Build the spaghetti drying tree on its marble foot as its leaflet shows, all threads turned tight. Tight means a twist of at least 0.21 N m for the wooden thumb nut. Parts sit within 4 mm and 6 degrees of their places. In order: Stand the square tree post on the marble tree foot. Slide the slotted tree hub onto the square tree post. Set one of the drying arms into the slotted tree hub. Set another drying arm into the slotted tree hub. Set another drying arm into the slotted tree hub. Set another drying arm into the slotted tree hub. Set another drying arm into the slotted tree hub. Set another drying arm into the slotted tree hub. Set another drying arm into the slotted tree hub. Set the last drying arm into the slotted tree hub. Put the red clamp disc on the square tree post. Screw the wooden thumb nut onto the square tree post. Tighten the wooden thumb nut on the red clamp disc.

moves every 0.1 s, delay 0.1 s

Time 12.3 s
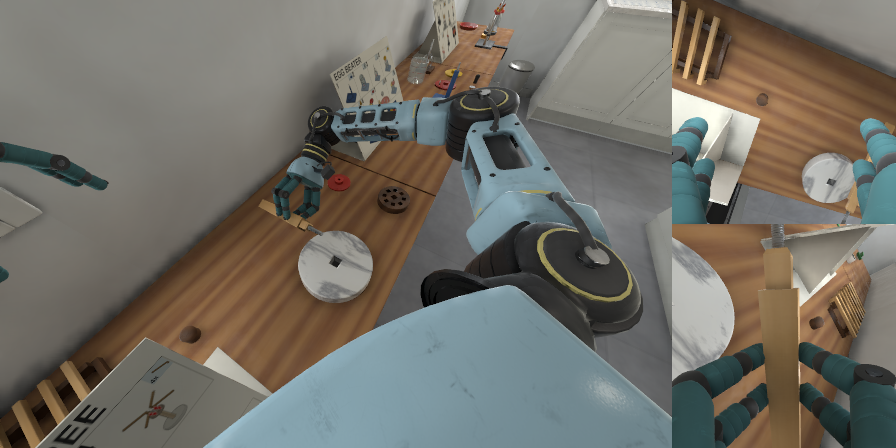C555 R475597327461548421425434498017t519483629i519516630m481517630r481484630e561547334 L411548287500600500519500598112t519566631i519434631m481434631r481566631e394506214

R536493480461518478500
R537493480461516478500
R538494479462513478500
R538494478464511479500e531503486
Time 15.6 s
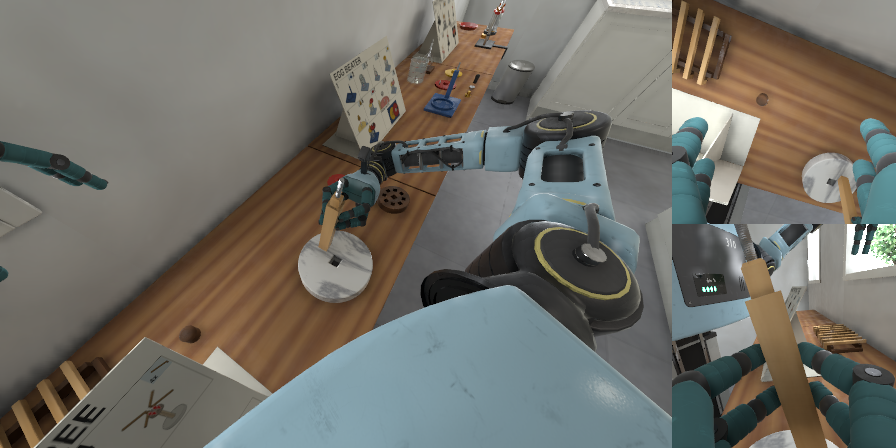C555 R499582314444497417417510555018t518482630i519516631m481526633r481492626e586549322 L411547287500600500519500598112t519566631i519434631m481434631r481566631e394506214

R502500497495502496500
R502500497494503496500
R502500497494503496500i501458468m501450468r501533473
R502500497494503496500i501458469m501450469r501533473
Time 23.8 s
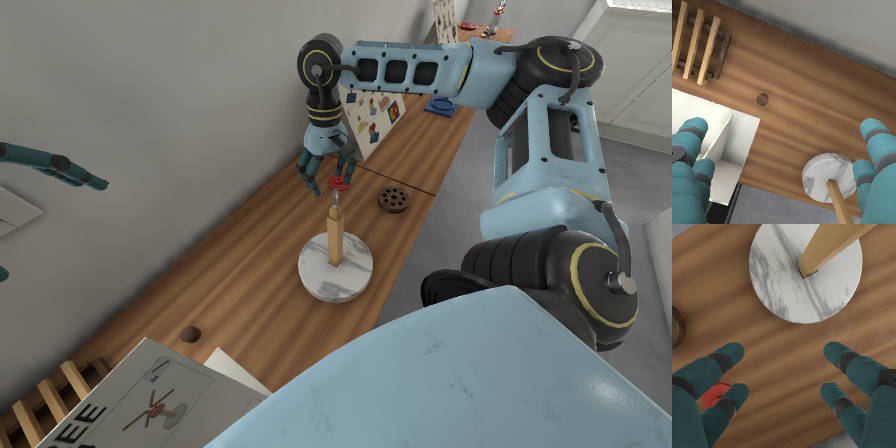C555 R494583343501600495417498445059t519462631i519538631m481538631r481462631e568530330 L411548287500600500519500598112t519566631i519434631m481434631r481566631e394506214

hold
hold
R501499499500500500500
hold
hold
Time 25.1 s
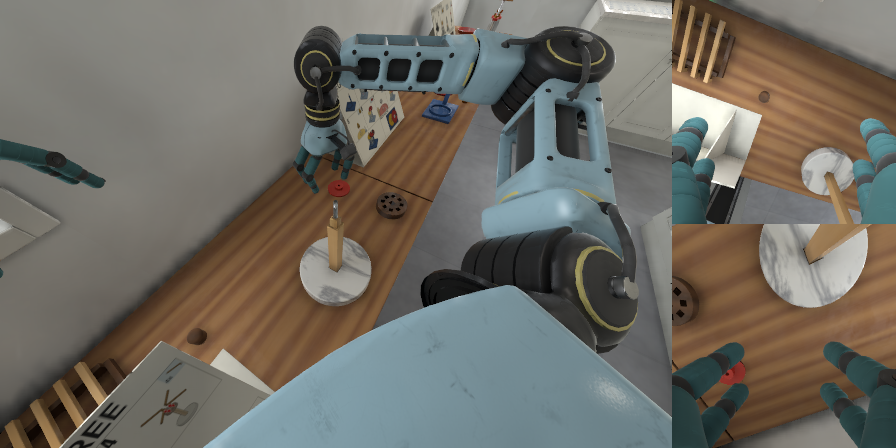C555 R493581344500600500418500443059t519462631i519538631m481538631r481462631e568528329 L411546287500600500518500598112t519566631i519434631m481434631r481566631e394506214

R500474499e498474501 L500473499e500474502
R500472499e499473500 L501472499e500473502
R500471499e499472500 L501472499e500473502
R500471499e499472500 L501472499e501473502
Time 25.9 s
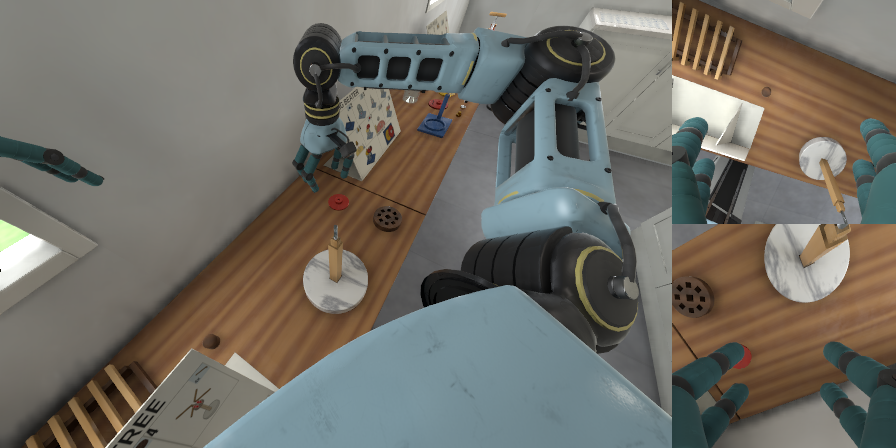C555 R493581344500600500418500443059t519462631i519538631m481538631r481462631e568528329 L411546287500600500519500598112t519566631i519434631m481434631r481566631e394505214

R500474498e498474500 L501474498e500475501
R500474498e498475501 L501474498e500475501
R500473498e498474501 L501473499e500475502
R500474499e499474501 L500474499e500474502
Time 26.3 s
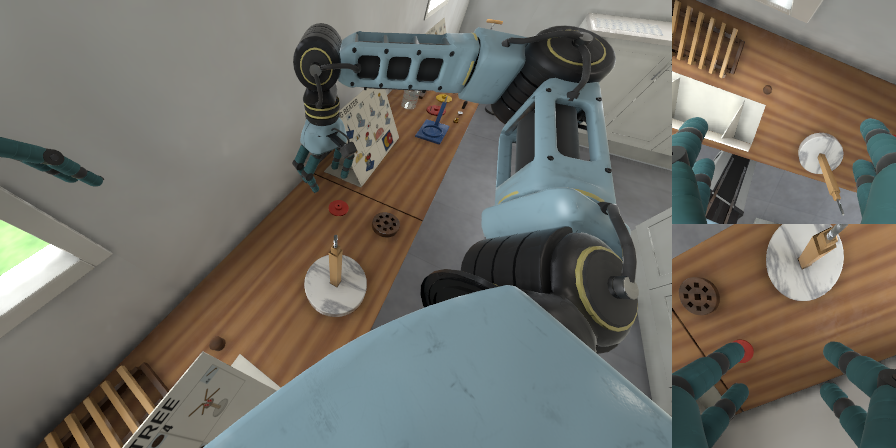C555 R493581344500600500418500443059t519462631i519538631m481538631r481462631e568528329 L412546287500600500519500598112t519566631i519434631m481434631r481566631e394505214

R500475499e499473501 L500475499e500474501
R500478499e499474501 L500478498e499475501
R501482499e499478501 L500483498e499479501
R501489499 L500489498e499487501
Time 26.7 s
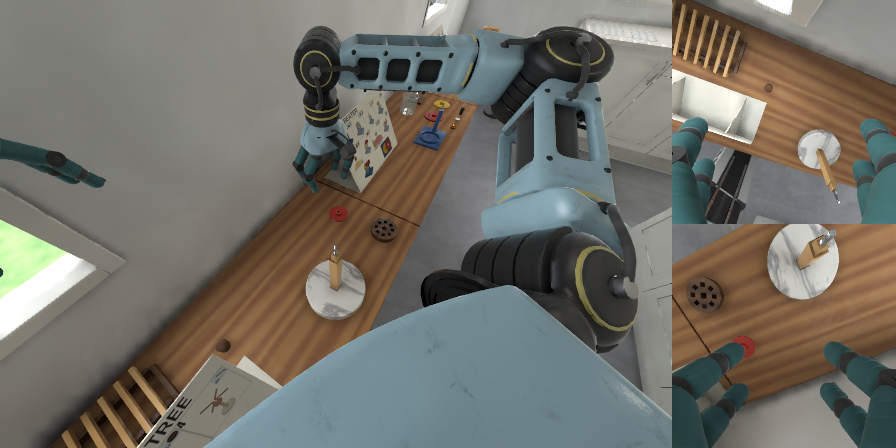C555 R493582344500600500418500443059t519462631i519538631m481538631r481462631e568528329 L411547287500600500519500598112t519566631i519434631m481434631r481566631e394506214

L500495499
hold
hold
hold
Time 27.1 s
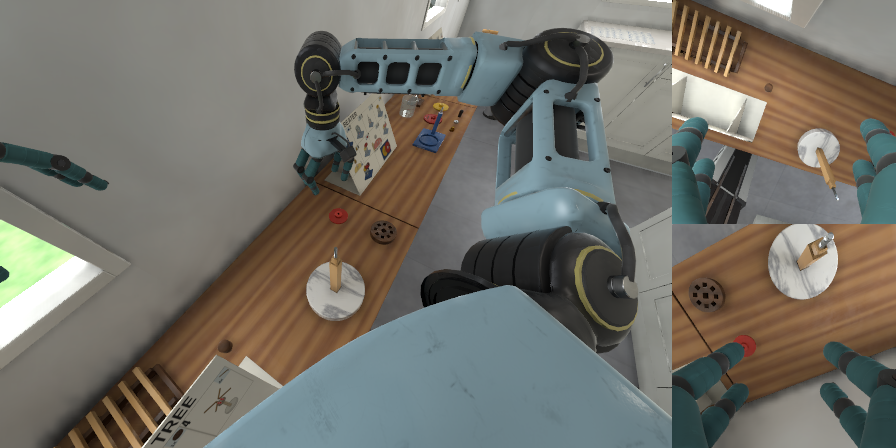C555 R493583344500600500418500443059t519462631i519538631m481538631r481462631e568528329 L411548287500600500519500598112t519566631i519434631m481434631r481566631e394506214

hold
B499499499
B495490491
B488476478
B482464466
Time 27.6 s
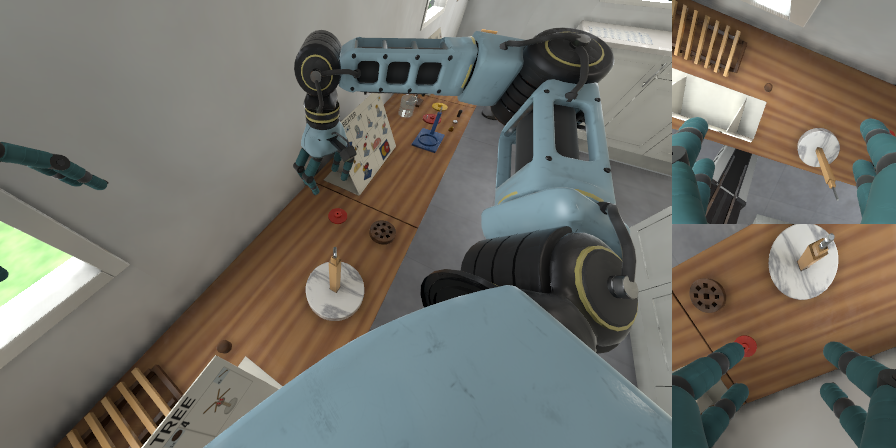C555 R494583344501600500418500443059t519462631i519538631m481538631r481462631e574528329 L412548287501600500519500598112t519566631i519434631m481434631r481566631e398506216

B478458460
B479459461
B484467470
B491483484
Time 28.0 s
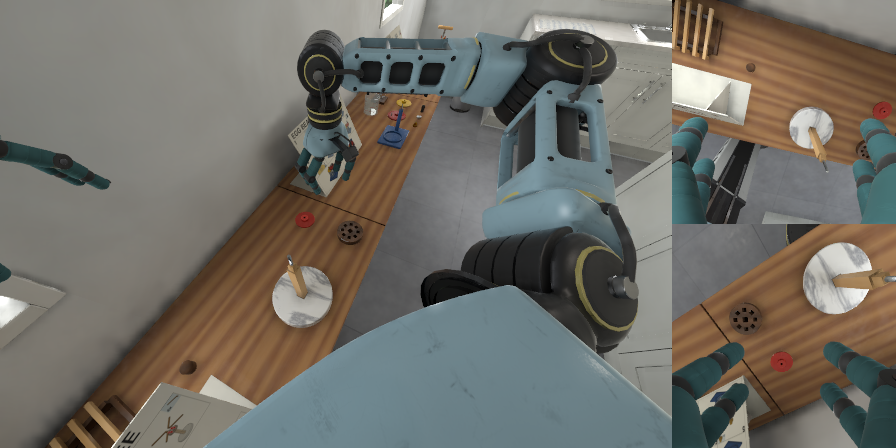C555 R493583343499600499418499443059t519462631i519538631m481538631r481462631e568528328 L411547287499600500519501598112t519566631i519434631m481434631r481566631e392506214

hold
R487498495
hold
hold
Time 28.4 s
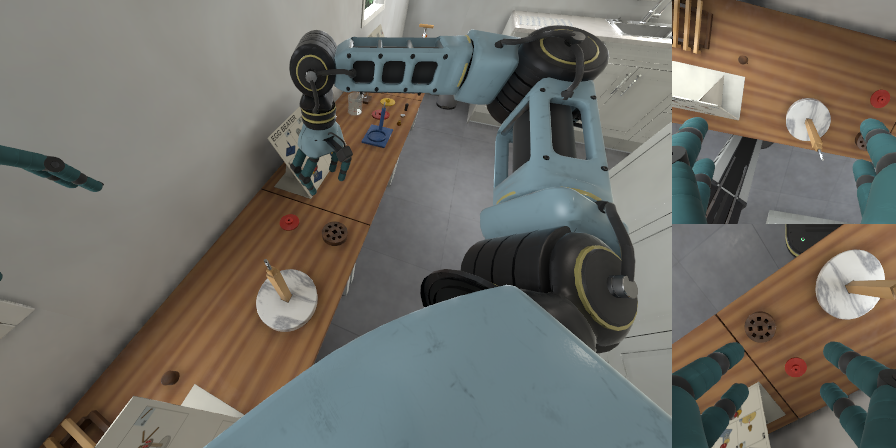C555 R492583344500600500418500443059t519462631i519538631m481538631r481462631e569528330 L410548287501600500518500598112t519566631i519434631m481434631r481566631e395506214

hold
hold
hold
hold
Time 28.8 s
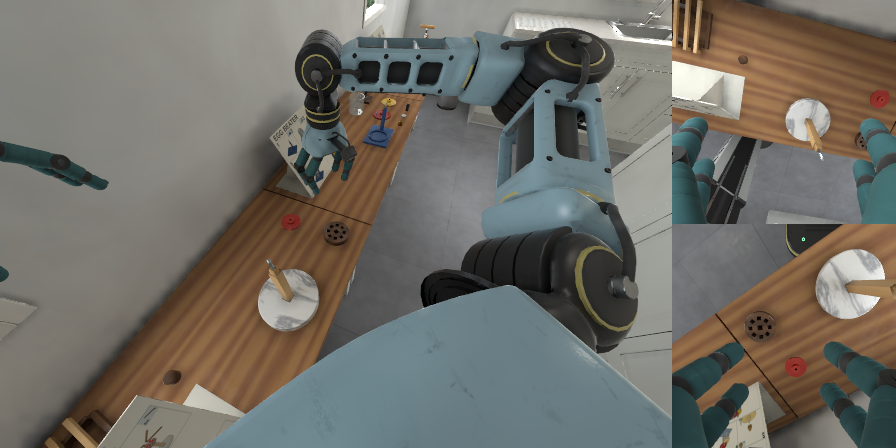C555 R493583343499600500418499443059t519462631i519538631m481538631r481462631e567528329 L411547287499600500519500598112t519566631i519434631m481434631r481566631e392506213

hold
hold
hold
hold
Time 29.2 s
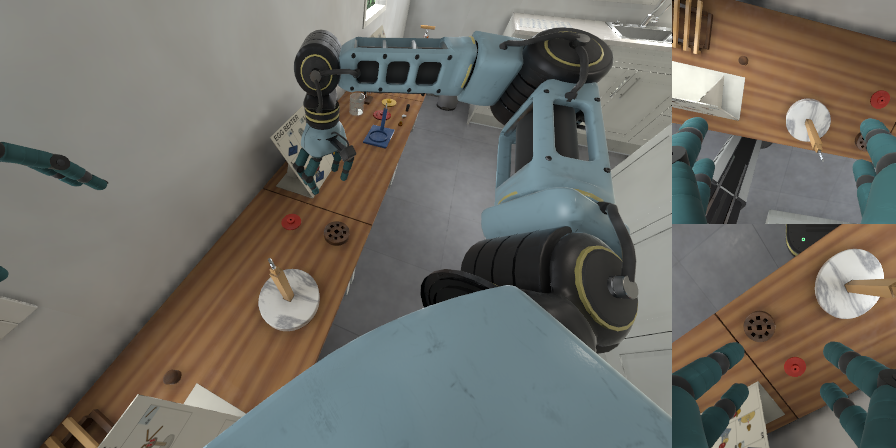C555 R493583344500600500418500443059t519462631i519538631m481538631r481462631e569528329 L411548287500600500519500598112t519566631i519434631m481434631r481566631e394506214

R503509502500499500500t500492500i500508500m500508500r500491500
R502519505500497500500t500480500i500520500m500520500r500480500
R502532509500495500500t500475500i500527500m500527500r500473500
R504541512500493500500
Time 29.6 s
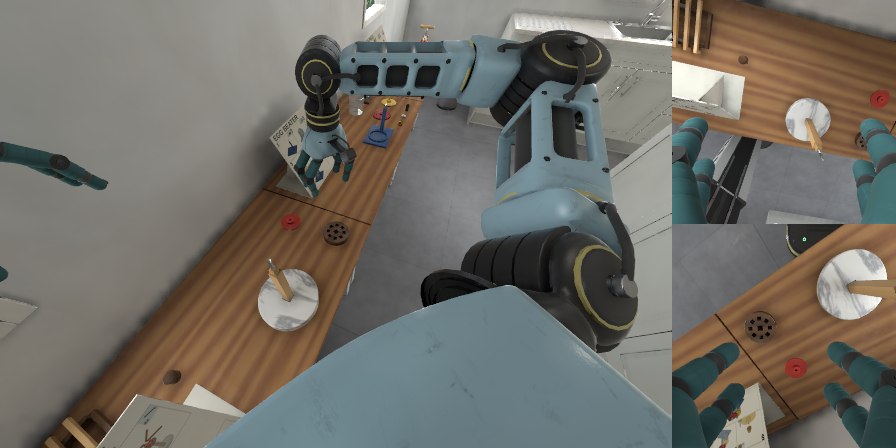C555 R493587345500600499419500441082t519450632i519548632m481548632r481451631e568530330 L411547287500600500519500598112t519566631i519434631m481434631r481566631e394506214

R506552516500490500500t500489499
R507560518501487501500
R508565520501485501500r500498500
R508567520501484501500e492520505
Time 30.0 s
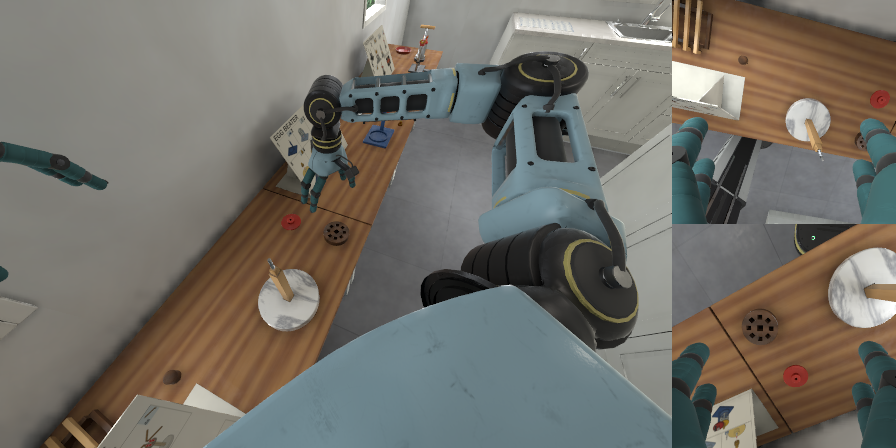C555 R495605351500600499427499432112t519434631i519566631m481566631r481434631e567537331 L411547287500600500519500598112t519566631i519434631m481434631r481566631e394506214

R508567520501484500500e486519506
R507568520501484500500
R507567520501484501500
R507565520502485501500
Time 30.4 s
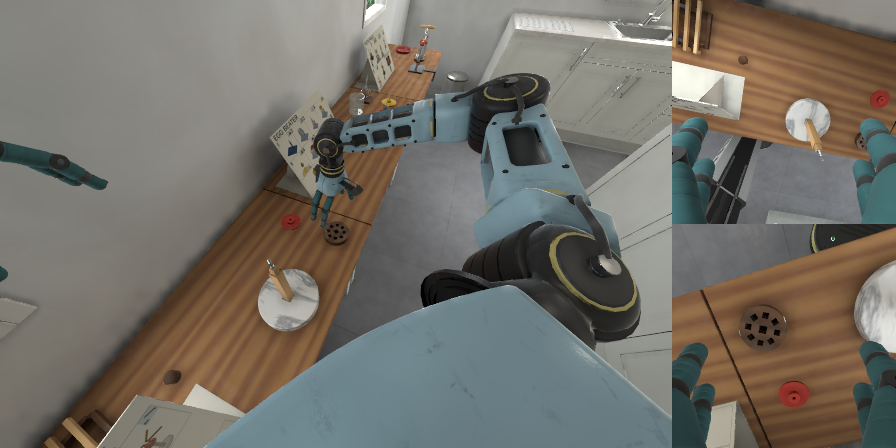C555 R497628358501600498441499419112t519434631i519566631m481566631r481434631e562545333 L411547287500600500519500598112t519566631i519434631m481434631r481566631e394506214

R507560519502487501500
R506553516502489501500
R505543513501492501500
R504533509501495501500
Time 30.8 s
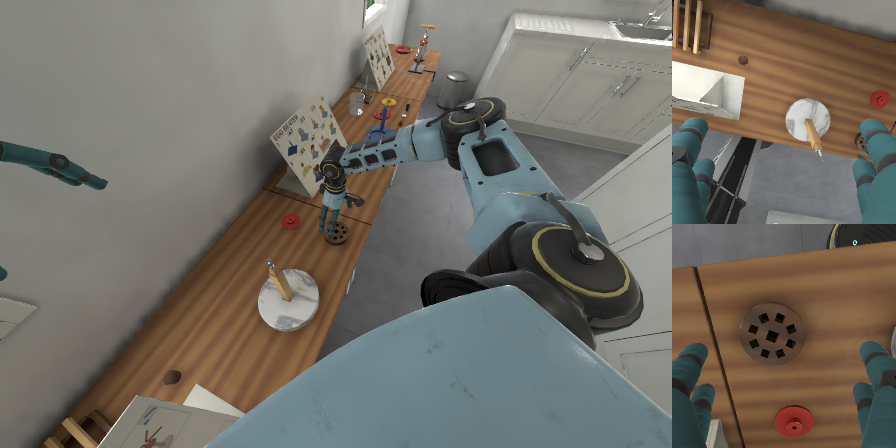C555 R499649365500600499454499411112t519434631i519566631m481566631r481434631e556554334 L411547287500600500519500598112t519566631i519434631m481434631r481566631e394506214

R502520505
hold
R501501500501499500500
hold
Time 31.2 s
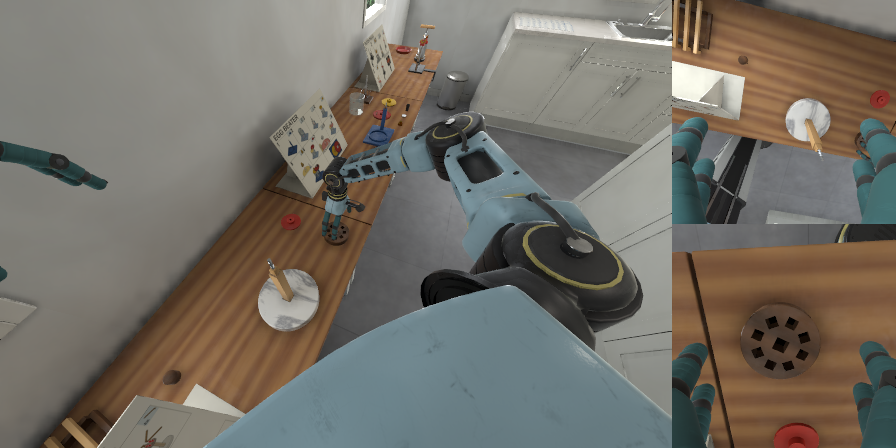C555 R500656367500600499457499410112t519434631i519566631m481566631r481434631e554557334 L411547287500600500519500598112t519566631i519434631m481434631r481566631e394506214

hold
R499510501
R498522502
R497536503501500500500
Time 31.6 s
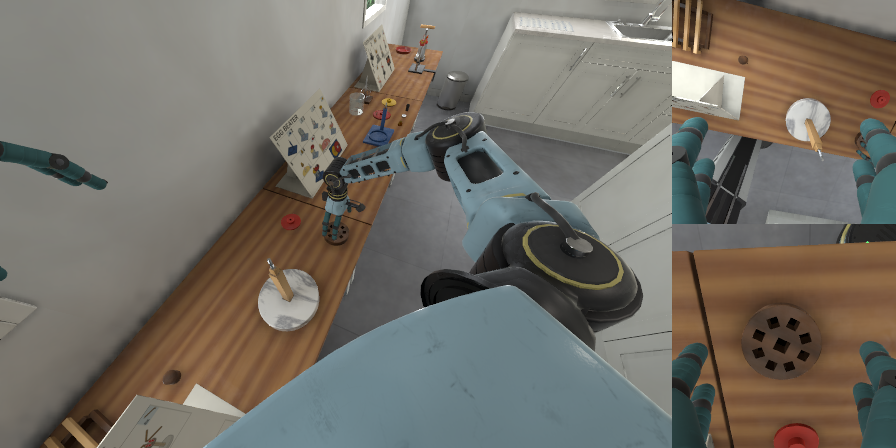C555 R500657367500600499458499409112t519434631i519566631m481566631r481434631e552559334 L411547287500600500519500598112t519566631i519434631m481434631r481566631e394506214

R497543502 L500500499
R498543501
R499536500
R500523499
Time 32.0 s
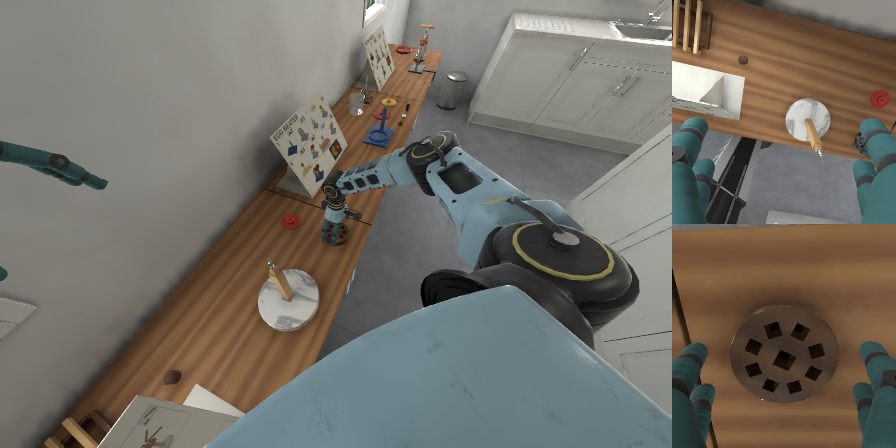C555 R499672368500600500458500409112t519434631i519566631m481566631r481434631e545569331 L411547287500600500519500598112t519566631i519434631m481434631r481566631e394506214

hold
hold
hold
hold
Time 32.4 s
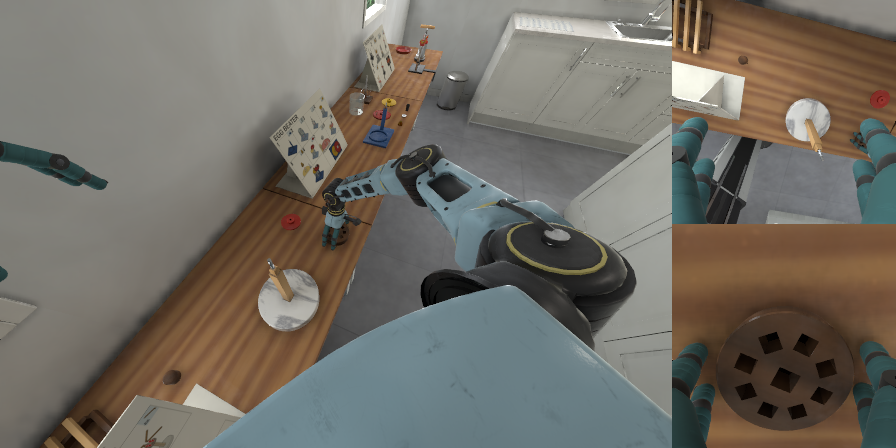C555 R499676368500600500458500409112t519434631i519566631m481566631r481434631e543571331 L411547287500600500519500598112t519566631i519434631m481434631r481566631e394506214

hold
hold
R500499500
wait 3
Rt500506500i500495500m500495500r500505500
hold
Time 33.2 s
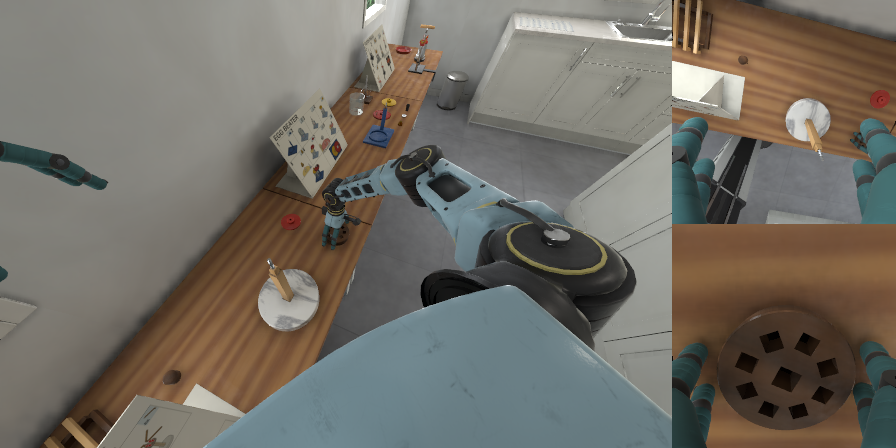C555 R499676369500600500458500409112t519434631i519566631m481566631r481434631e543571330 L411547287500600500519500598112t519566631i519434631m481434631r481566631e394506214

Rt500505500m500495500r500505500
Rt500505500i500496500m500495500r500504500
Rt500505500i500496500m500495500r500505500
Rt500505500i500496500m500495500
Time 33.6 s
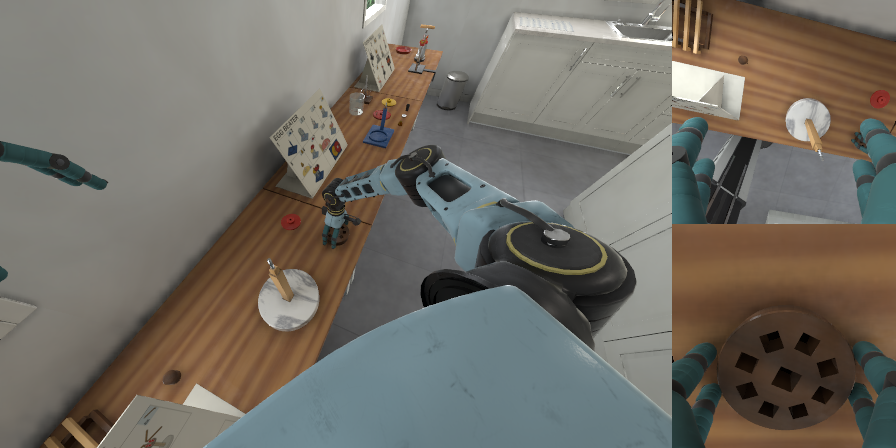C555 R499676369500600500458500409100t519443631i519559631m481558631r481441631e543571330 L411547287500600500519500598112t519566631i519434631m481434631r481566631e394506214

Rt500505500i500496500m500495500r500504500
Rt500505500i500496500m500495500r500504500
Rt500505500i500496500m500495500r500504500
Rt500499500i500501500m500501500r500504500
Rm500501500r500504500
Rr500504500
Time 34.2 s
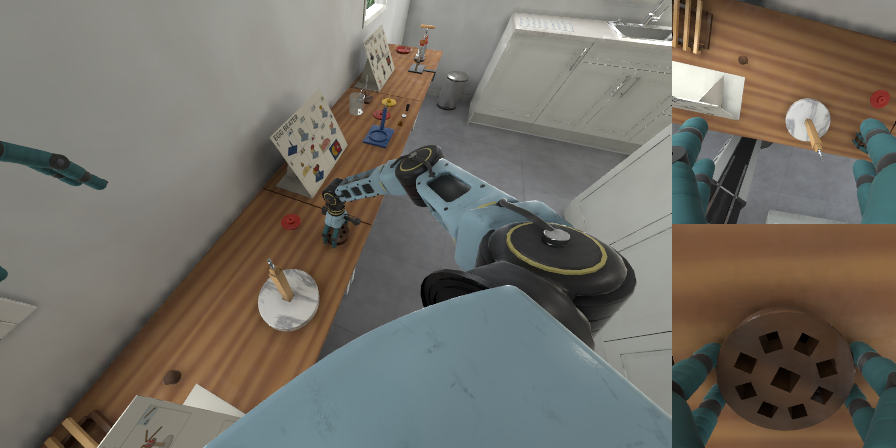C555 R499676369500600500458500409095t519446631i519557631m481555631r481448631e543571330 L411547287500600500519500598112t519566631i519434631m481434631r481566631e394506214

Rt500501500r500504500
Rt500506501i500492502m500491502r500507501
Rt500518501i500473502m500473501r500524500
Rt500528499i500456497m500457496r500541495
R501497499t500531498i500453495m500453494r500546492
R501489499
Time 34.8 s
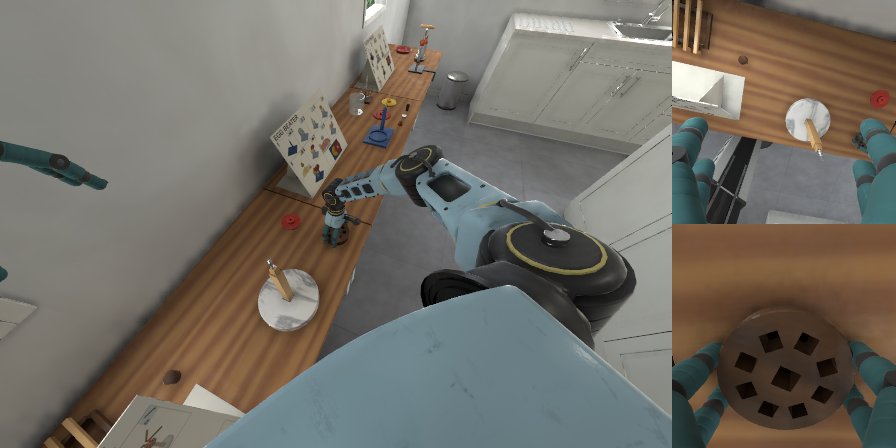C555 R499676369500600500458500409089t519449631i519554632m481552632r481451632e543571331 L411547287500600500519500598112t519566631i519434631m481434631r481566631e394506214

R500477499
R499463496500498500500e513473509
R496451493500496500500
R493441486500494500500
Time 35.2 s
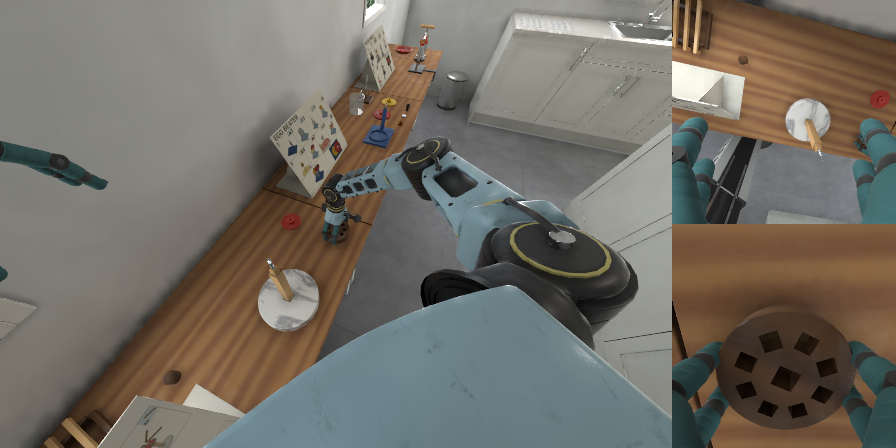C555 R499668368500600501459501409088t519449631i519554632m481552632r481451632e548562333 L411547287500600500519500598112t519566631i519434631m481434631r481566631e394506213

R490435480499493500500
R486432474499492500500
R483431470499491499500
R481433467499490499500
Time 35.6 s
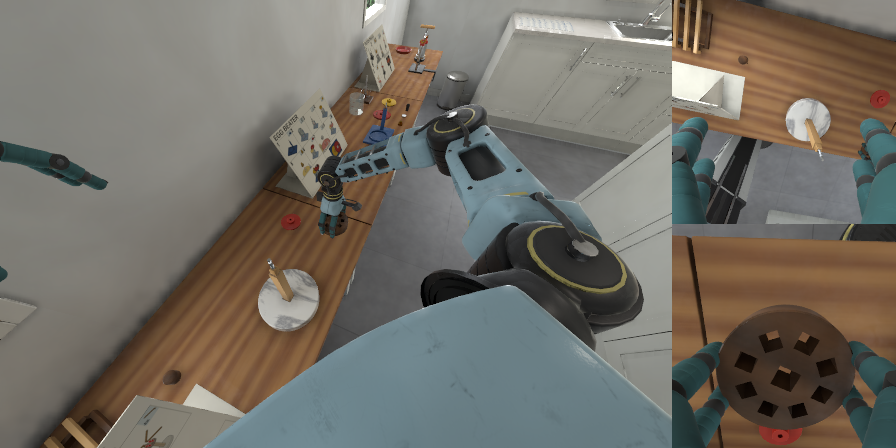C555 R495646362499600501467501406088t519449631i519554632m481552632r481451632e556550334 L411547287500600500519500598112t519566631i519434631m481434631r481566631e394506214

R480434464499489499500
R478437461499488500500
R476438458499488500500e496472499
R475442455499489499500
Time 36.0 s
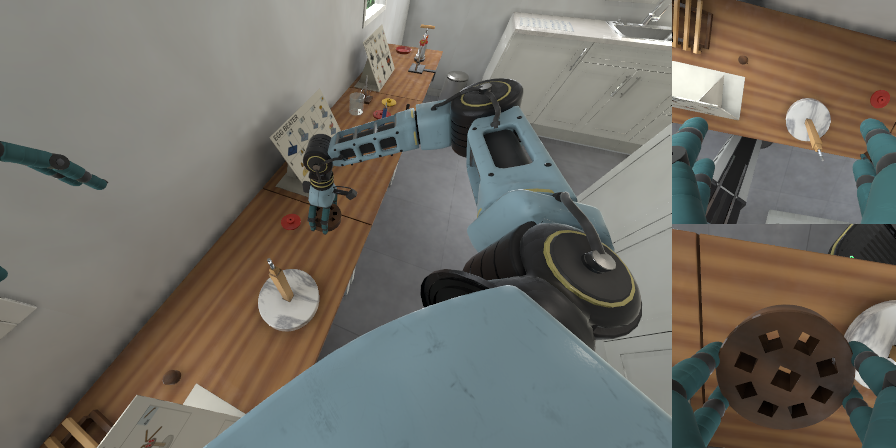C555 R488624350499600501479501402088t519449631i519554632m481552632r481451632e558541334 L411547287500600500519500598112t519566631i519434631m481434631r481566631e394506214

R473444453499489499500
R471450449499489499500
R469456445499489499500
R467465441499490499500
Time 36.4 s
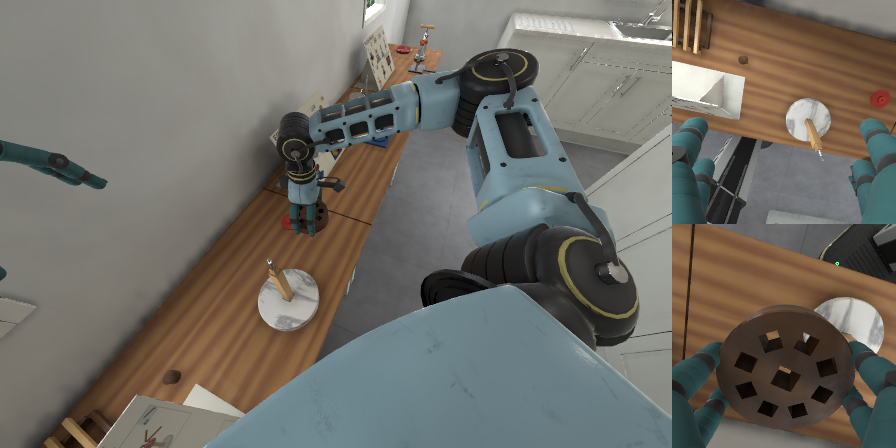C555 R479605334500600501492501400088t519449631i519554632m481552632r481451632e552532334 L411547287500600500519500598112t519566631i519434631m481434631r481566631e394506214

R465473439499490500500
R466484441499492500500
R470493446499493500500
R478504458498495500500
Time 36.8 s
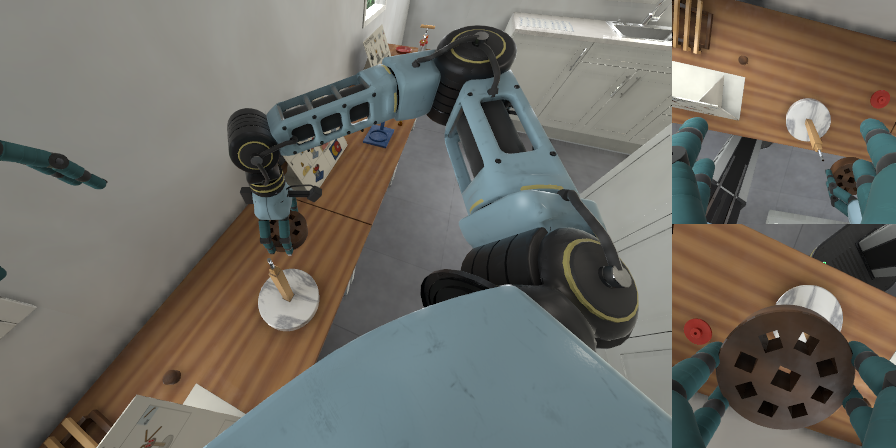C555 R467597314500600501502501400088t519449631i519554632m481552632r481451632e538528333 L411547287500600500519500598112t519566631i519434631m481434631r481566631e394506214

R485511471498496501500
R492510484e485502498
R497506492
hold
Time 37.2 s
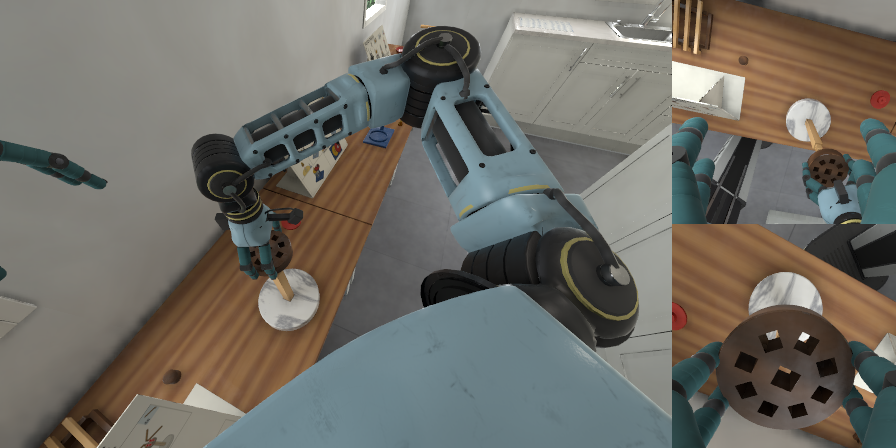C555 R462600305500600500507500400088t519449631i519554632m481552632r481451632e531529332 L411547287500600500519500598112t519566631i519434631m481434631r481566631e394506214

R502500498500500500500
hold
hold
R500502500
R500504501
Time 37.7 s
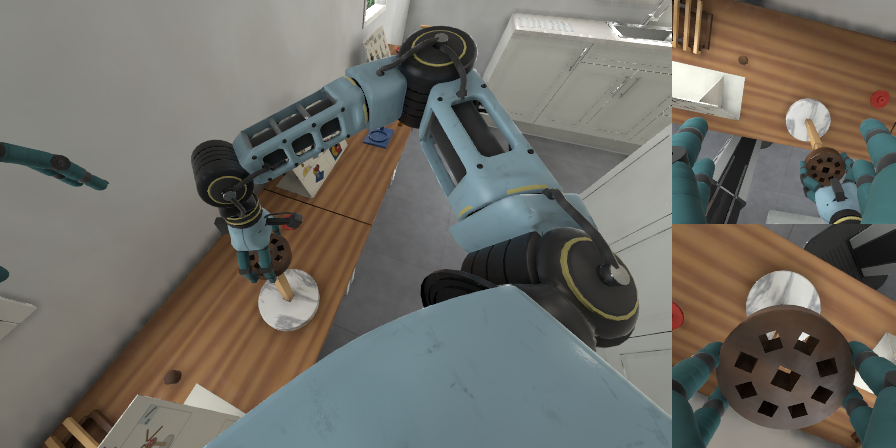C555 R462601304500600500507500400088t519449631i519554632m481552632r481451632e531529332 L411548287500600500519500598112t519566631i519434631m481434631r481566631e394506214

R501506501
R501506500
R501506499
R501506499
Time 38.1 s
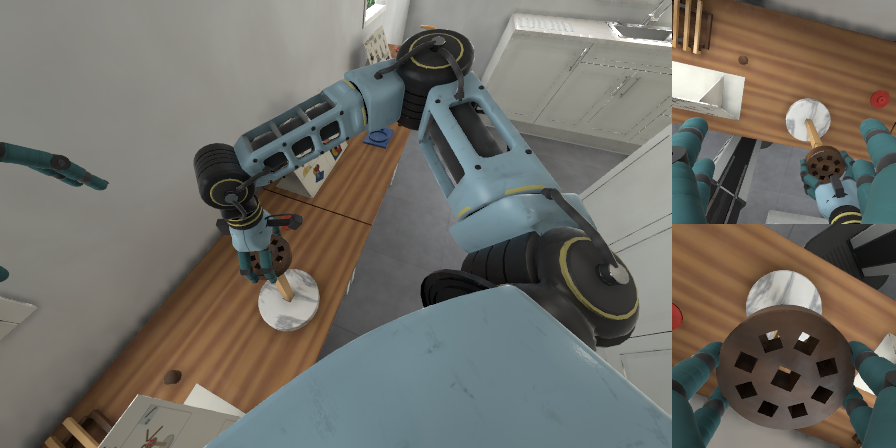C555 R462603305500600500507500400088t519449631i519554632m481552632r481451632e531530332 L411548287500600500519500598112t519566631i519434631m481434631r481566631e394506214

R501506499
R501506499t499530498i501455495m501456494r501545492
R501506499
R501506500
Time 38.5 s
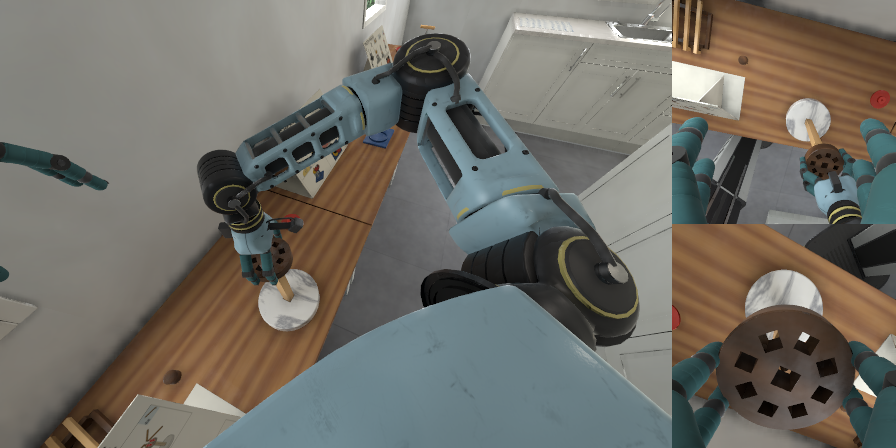C555 R462605305500600500507500400088t519449631i519554632m481552632r481451632e530531332 L411548287500600500519500598112t519566631i519434631m481434631r481566631e394506214

R501506500i501455495m501455494r501545492
R501506499i501455495m501455494r501545492
R501506499i501455495m501455494r501545492
R501506499i501455495m501455494r501545492
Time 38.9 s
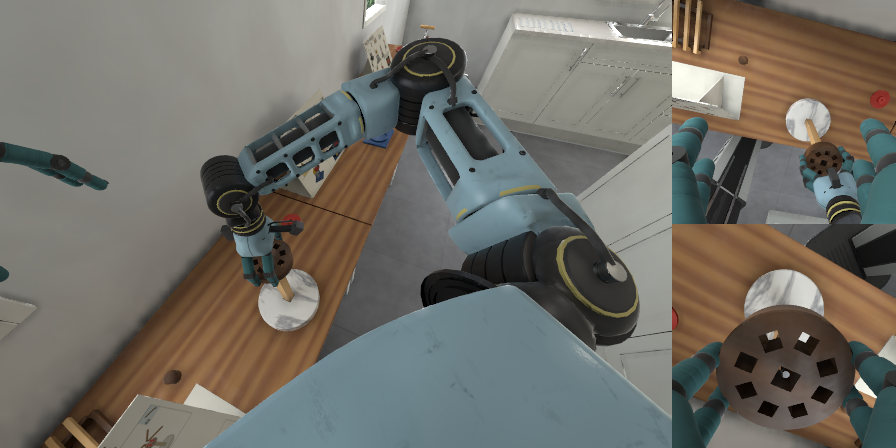C555 R462608305500600500507500400088t519449631i519554632m481552632r481451632e530532332 L411548287500600500519500598112t519566631i519434631m481434631r481566631e394506214

R501505499i501455495m501455494r501545492
R501505499i501455495m501456494r501545492
R501506499i501455495m501456494r501545492
R501506500i501455495m501456494r501545492
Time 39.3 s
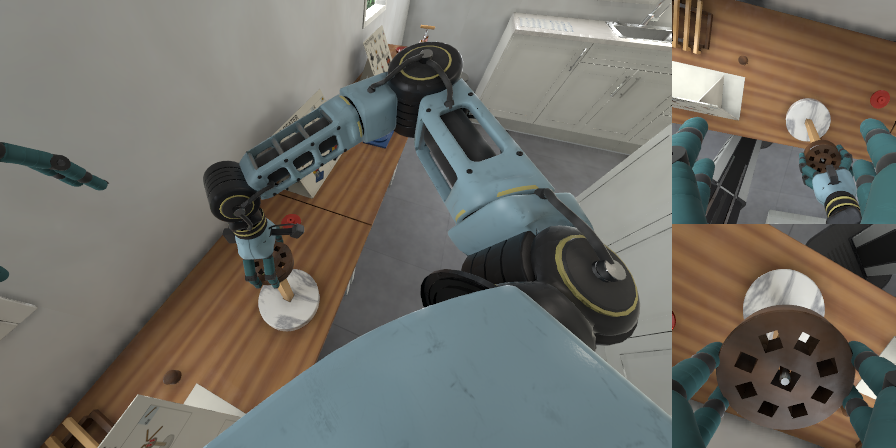C555 R462610305500600500507500400088t519449631i519554632m481552632r481451632e529533332 L411548287500600500519500598112t519566631i519434631m481434631r481566631e394506214

R501505500i501455495m501455494r501545492
Ri501455495m501455494r501545492
Ri501455495m501456494r501545492
Ri502455495m501456494r501545492
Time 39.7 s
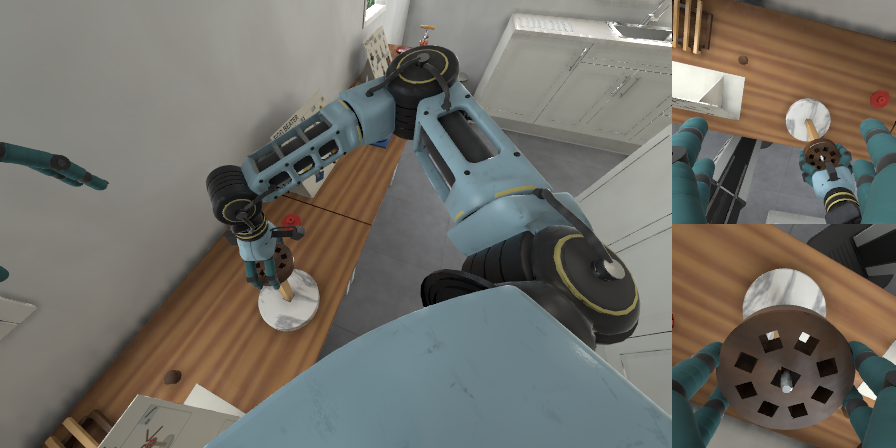C555 R462611305500600500507500400088t519449631i519554632m481552632r481451632e529534332 L411548287500600500519500598112t519566631i519434631m481434631r481566631e394506214

Ri502455495m501456494r501545492
Ri502455495m502456494r501545492
Ri502455495m502456494r501545492
Ri502455495m502456494r502545492
R502500499i502455495m502456494r502545492
Ri502455495m502456494r502545492
Ri502455495m502456494r502545492
Ri502455495m502456494r502545492
Ri502455495m502456494r502545492
Ri502455495m502456494r502545492
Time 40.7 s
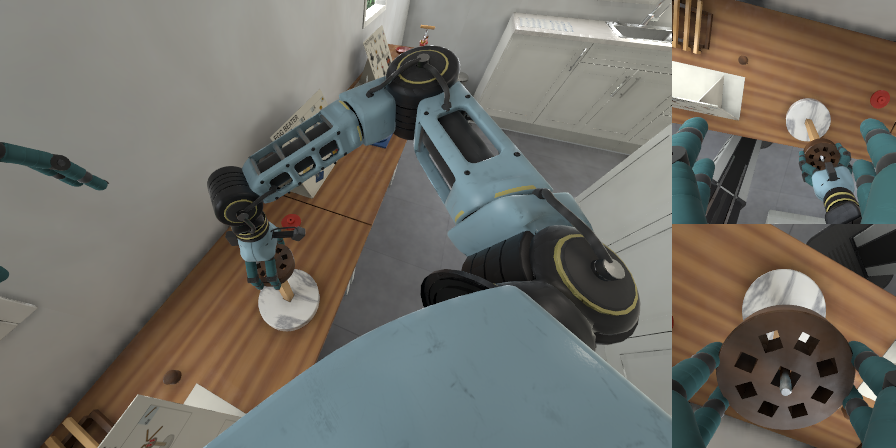C555 R462612305500600500507500400088t519449631i519554632m481552632r481451632e529534332 L411548287500600500519500598112t519566631i519434631m481434631r481566631e394506214

Ri502455495m502456494r502545492
R500500499501499501500i502455495m502456494r502545492
R499501499i502455495m502456494r502545492
R500503499i502455495m502456494r502545492
R500504499i502455495m502456494r502545492
R501505499i502455495m502456494r502545492
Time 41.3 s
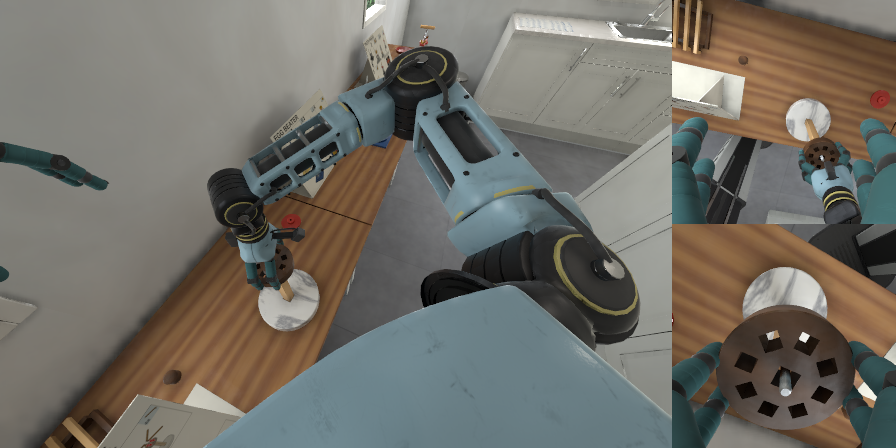C555 R461613305499600501508501400088t519449631i519554632m481552632r481451632e529534332 L411548287500600500519500598112t519566631i519434631m481434631r481566631e394506214

R501506499i502455495m502456494r502545492
R501506499i502455495m502456494r502545492
R501506499i502455495m502456494r502545492
R501506499i502455495m502456494r502545492
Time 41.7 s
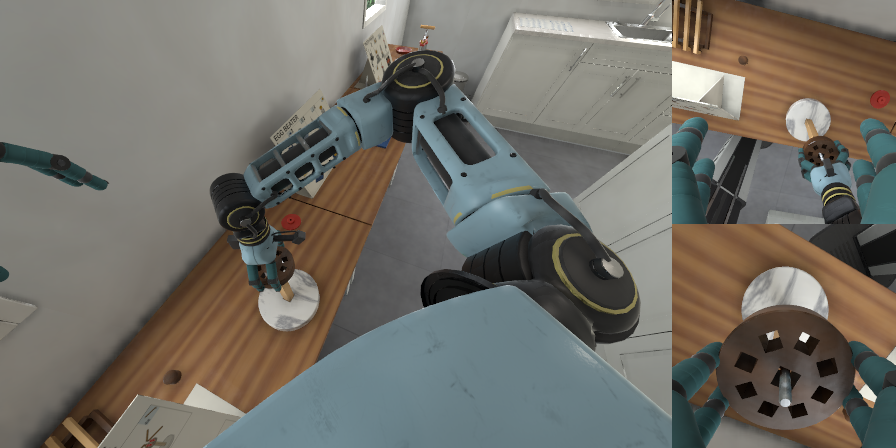C555 R461615305499600501507501400088t519449631i519554632m481552632r481451632e528535332 L411548287500600500519500598112t519566631i519434631m481434631r481566631e394506214

R501506500i502455495m502456494r502545492
R501506500i502455495m502456494r502545492
R501506500i502455495m502456494r502545492
R501506499i502455495m502456494r502545492
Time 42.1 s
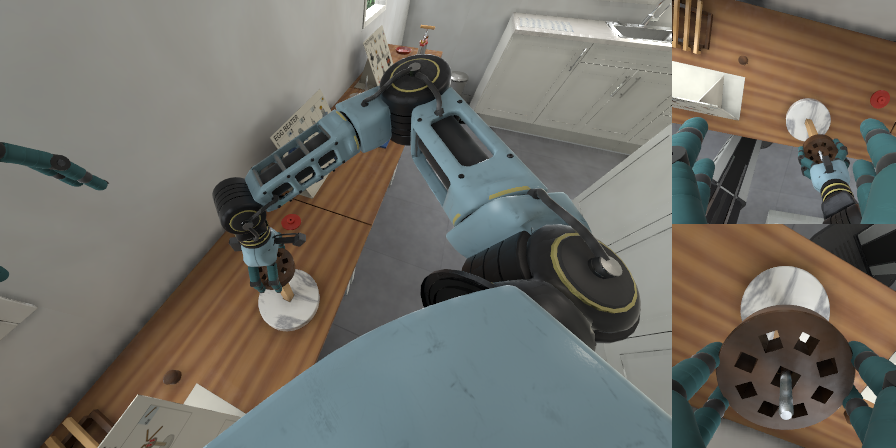C555 R461617305499600501508501400088t519449631i519554632m481552632r481451632e528537333 L411548287500600500519500598112t519566631i519434631m481434631r481566631e394506214

R501506499i502455495m502456494r502545492
R501506499i502455495m502456494r502545492
R501505499i502455495m502456494r502545492
R501503499i502455495m502456494r502545492
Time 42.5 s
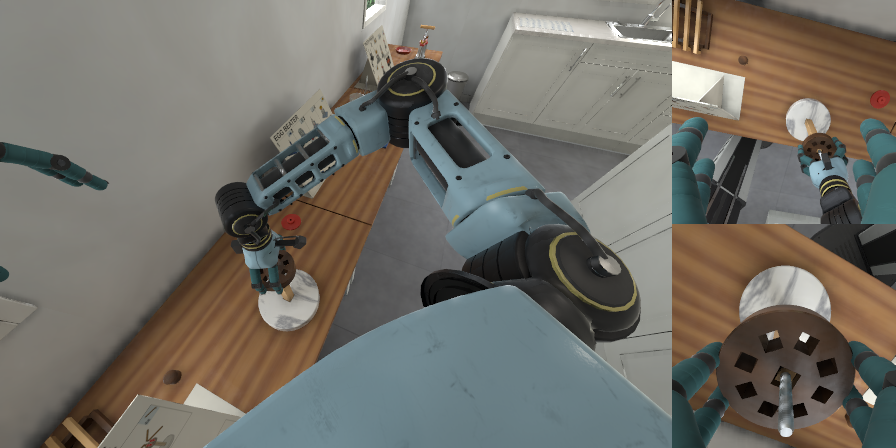C555 R461620305499600501508501400088t519449631i519554632m481552632r481451632e528538333 L411548287500600500519500598112t519566631i519434631m481434631r481566631e394506214

Ri502455495m502456494r502545492
Ri502455495m502456494r502545492
Ri502455495m502456494r502545492
R501500500i502455495m502456494r502545492
Rt499523500i502466499m502466498r502535497 L500501498t500494500i500506500m500506500r500494500
Rt500508501i501488502m501488501r501512501 L496507495t500488500i500512500m500512500r500488500
Rt500499500i500501500m500501500r500499500 L490515490500501500500t500488500i500512500m500512500r500488500
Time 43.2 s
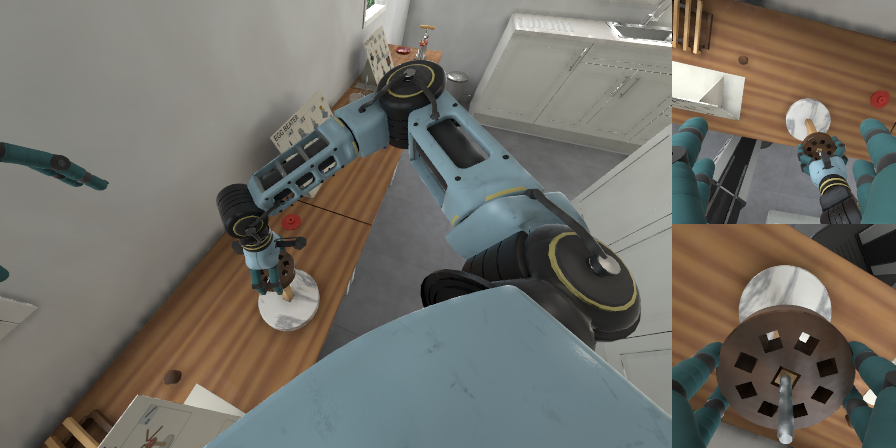C555 R461620305499600501508501400089t519449631i519554632m481552632r481451632e527538333 L411548287500600500519500598110t519563631i519437631m481437631r481563631e394506213

Rt500497500i500503500m500503500r500497500 L483526484t500489500i500511500m500511500r500489500
Rt500495500i500504500m500504500r500495500 L478535478500502500500t500489500i500511500m500511500r500489500
Rt500485500i500510500m500513500r500484500 L473543473500503500500t500489500i500511500m500511500r500489500
R501498499 L470548470500503500500t500489500i500511500m500511500r500489500
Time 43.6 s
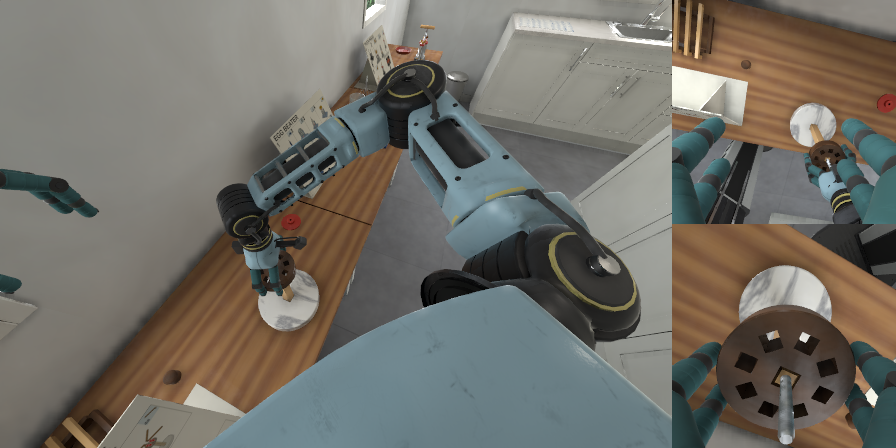C555 R461620305499600501508501400097t519444631i519558632m481556631r481447632e527538333 L405557282500600500520500598081t519548631i519450631m481450631r481550631e388513206

R501490499t499492499m500508499r500489499 L469552468500504500500t500489500i500511500m500511500r500489500
R501479499t499499500m500502500r500497499 L469553468500504500500t500489500i500511500m500511500r500489500e488531465
R502467500 L469554467500504501500t500489500i500511500m500511500r500489500e492530467
R506460504500502500500 L470553468500504501500t500488500i500512500m500512500r500488500e495529468
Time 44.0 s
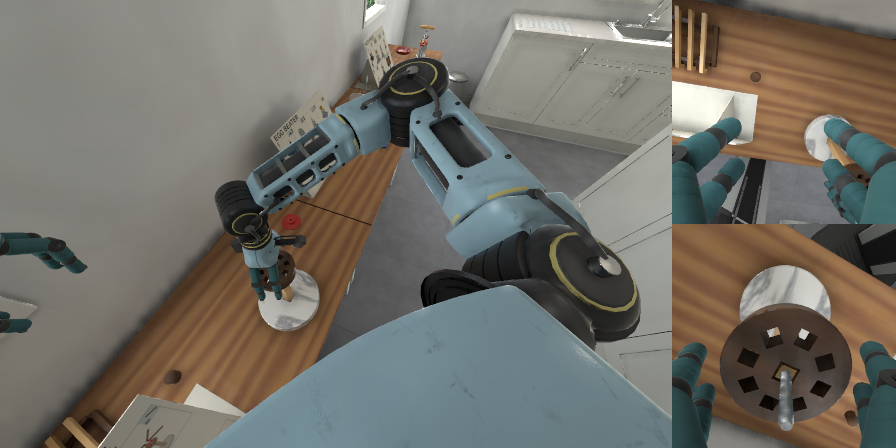C555 R461616305499600501507501400112t518434631i519566631m481566631r481434631e529535333 L394575271501600501525499597056t519535631i519463631m481463631r481537631e384524193

R519462516500506500500 L471554467499504501500t500488500i500512500m500512500r500488500e496534469
R534470530500510500500 L471554467499505500500t500488500i500512500m500512500r500488500e498535470
R545479542499514499500 L472554467500505501500t500494500i500511500m500511500r500489500e501534471
R551485547499516499500 L473554467500505501500t500496500i500506500m500506500r500494500e504530471
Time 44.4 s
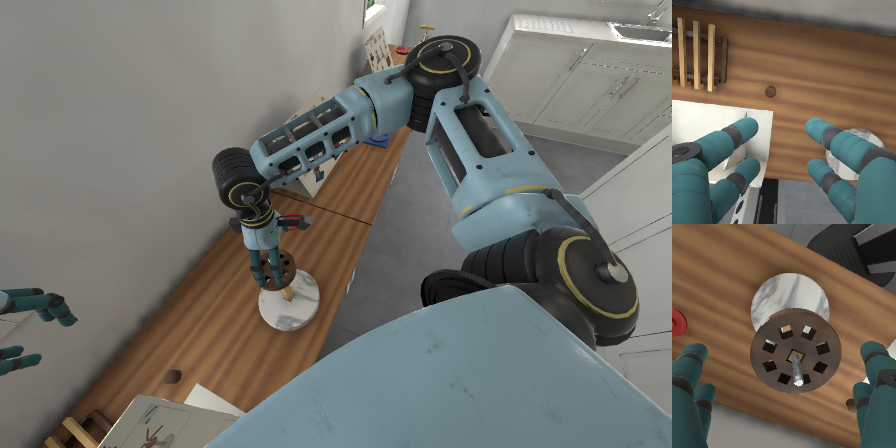C555 R468604312498600501500501400112t518434631i519567631m481566631r481434631e543531334 L383595260501600500530500595029t519521631i519476632m481476632r481524632e383536182

R553489548499518499500 L474555466500504501500t500497499i500504499m500504499r500496499e506526473
R553491548500520499500 L474555466500504501500t500499500e506523477
R554493548500521499500 L474556465500504501500r500498500e507519480
R553493548500521499500 L475556465500505501500i500501500m500501500r500499500
